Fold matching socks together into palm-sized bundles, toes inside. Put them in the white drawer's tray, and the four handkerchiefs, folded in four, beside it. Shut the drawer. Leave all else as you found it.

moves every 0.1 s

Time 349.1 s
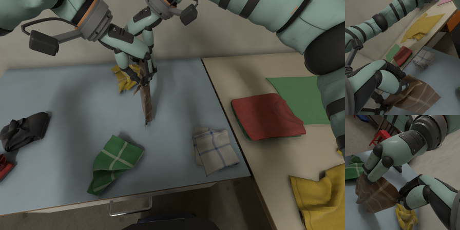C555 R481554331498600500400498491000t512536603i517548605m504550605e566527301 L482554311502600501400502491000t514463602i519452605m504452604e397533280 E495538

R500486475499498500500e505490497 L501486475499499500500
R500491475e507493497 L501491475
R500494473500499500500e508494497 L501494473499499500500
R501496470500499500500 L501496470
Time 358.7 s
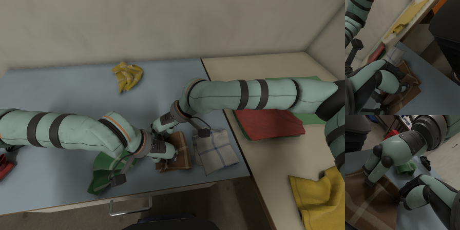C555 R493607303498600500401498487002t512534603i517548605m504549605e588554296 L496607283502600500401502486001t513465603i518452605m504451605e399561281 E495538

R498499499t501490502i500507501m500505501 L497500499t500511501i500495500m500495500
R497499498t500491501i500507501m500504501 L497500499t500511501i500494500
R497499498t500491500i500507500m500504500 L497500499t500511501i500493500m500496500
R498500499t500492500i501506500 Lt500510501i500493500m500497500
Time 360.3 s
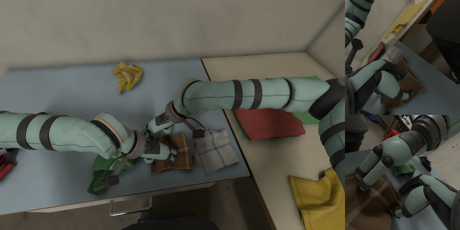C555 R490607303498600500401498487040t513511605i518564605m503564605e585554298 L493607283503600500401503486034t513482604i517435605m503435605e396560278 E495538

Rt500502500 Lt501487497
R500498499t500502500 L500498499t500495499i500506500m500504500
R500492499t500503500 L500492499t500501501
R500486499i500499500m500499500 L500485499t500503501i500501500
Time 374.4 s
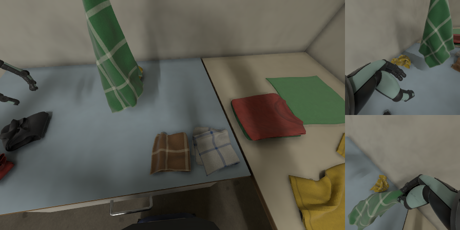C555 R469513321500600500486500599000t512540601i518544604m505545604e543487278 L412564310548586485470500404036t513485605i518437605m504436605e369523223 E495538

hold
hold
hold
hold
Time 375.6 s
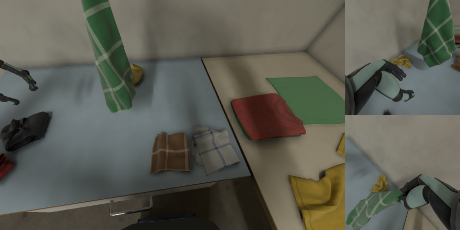C555 R469513321500600500486500599000t512540601i518544604m505545604e543487278 L412564310548586485470500404036t513485605i518437605m504436605e369523223 E495538

hold
hold
hold
hold
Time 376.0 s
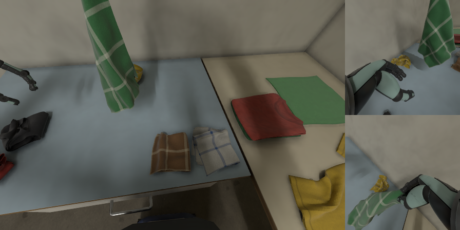C555 R469513321500600500486500599000t512540601i518544604m505545604e543487278 L412564310548586485470500404036t513485605i518437605m504436605e369523223 E495538

hold
hold
hold
hold
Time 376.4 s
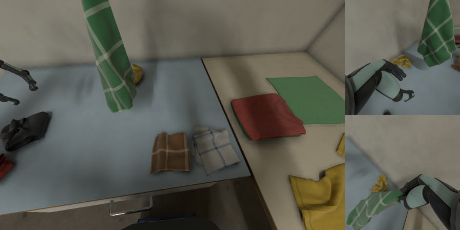C555 R469513321500600500486500599000t512540601i518544604m505545604e543487278 L412564310548586485470500404036t513485605i518437605m504436605e369523223 E495538

hold
hold
hold
hold
hold
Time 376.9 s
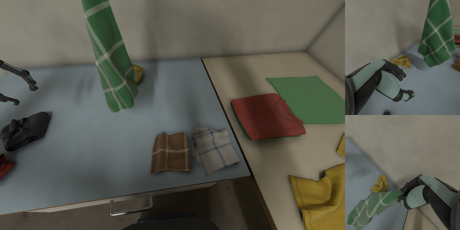C555 R469513321500600500486500599000t512540601i518544604m505545604e543487278 L412564310548586485470500404036t513485605i518437605m504436605e369523223 E495538

hold
R502498499500497500500
R502498499500492500500
R502499499500490500500
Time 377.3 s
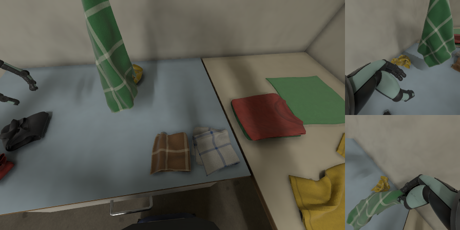C555 R469513321500600500479500598000t511540601i518544604m505545604e544488279 L412564310548586485470500404036t513485605i518437605m504436605e369523223 E495538

R501499499500489500500
R501499498500488500500
R501499498500486501500
R501498498500485501500
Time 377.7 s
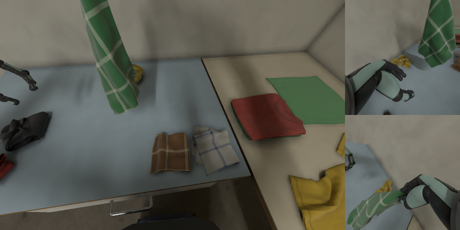C555 R469514321500600500460500592000t511540601i518544604m505545604e548491282 L412564310548586485470500404036t513485605i518437605m504436605e369523223 E495538

R501498498500485500500
R501499498500484500500
R500499498500483500500
R501499498500483500500
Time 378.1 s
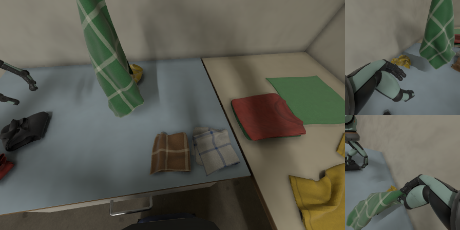C555 R468514320501600500438500579000t511540601i518544604m505545604e551495286 L412564310548586485470500404036t513485605i518437605m504436605e369523223 E495538

R501498498500482501500
R500498497499482501500
R500499497499482500500
R500499498500481500500
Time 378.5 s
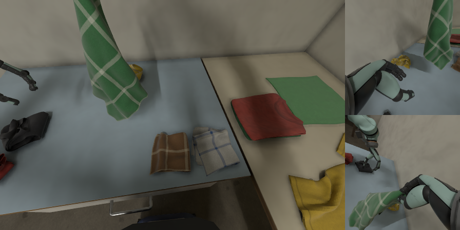C555 R468513320500600500419500559000t512541601i518544604m505545604e552500290 L412564310548586485470500404036t513485605i518437605m504436605e369523223 E495538

R500499498500481500500
R501499497500481500500
R501499497500481500500
R500499498500482500500
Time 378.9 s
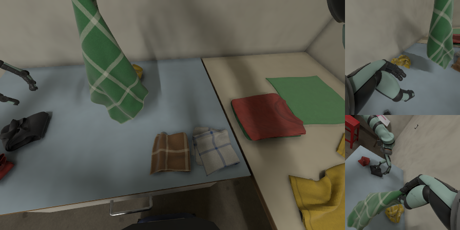C555 R467513319500600500405500533000t512541601i518544604m505545604e551505293 L412564310548586485470500404036t513485605i518437605m504436605e369523222 E495538

R500498498500482500500
R501499497500482500500
R501499497500483500500
R501499498500484500500
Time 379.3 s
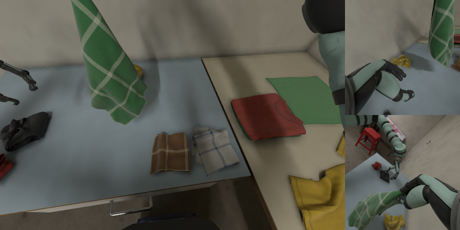C555 R467513319500600500400500506000t512541601i518544604m505545604e547508294 L412564310548586485470500404036t513485605i518437605m504436605e369523222 E495538

R501499498500485500500
R501499498500485500500
R501498498500486500500
R500498498500487500500
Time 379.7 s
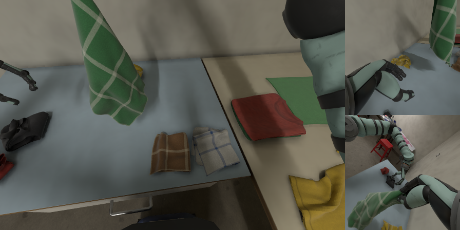C555 R467513318500600500401500484000t512541601i518544604m505545604e542510294 L412564310548586485470500404036t513485605i518437605m504436605e369523222 E495538

R501498498500489500500e484504498
R501499498500490500500
R501500498500491500500
R502499498500495500500
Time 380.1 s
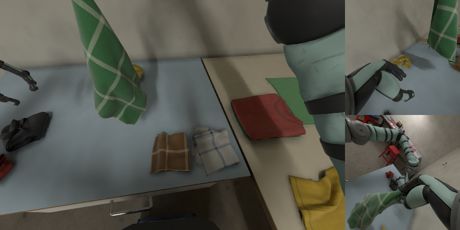C555 R467514318500600500405500470000t512541601i518544604m505545604e537511293 L412564310548586485470500404036t513485605i518437605m504436605e369523223 E495538

hold
hold
hold
hold
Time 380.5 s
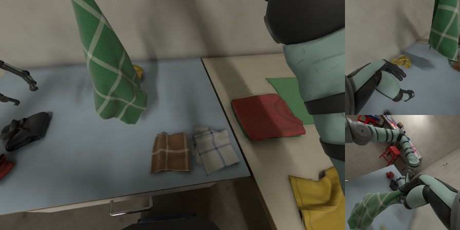C555 R467514318500600500405500470000t512541601i518544604m505545604e537511293 L412564310548586485470500404036t513485605i518437605m504436605e369523223 E495538

hold
hold
hold
hold
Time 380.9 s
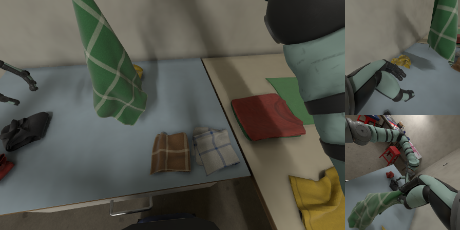C555 R467514318500600500405500470000t512541601i518544604m505545604e537511293 L412564310548586485470500404036t513485605i518437605m504436605e369523223 E495538

hold
hold
hold
hold
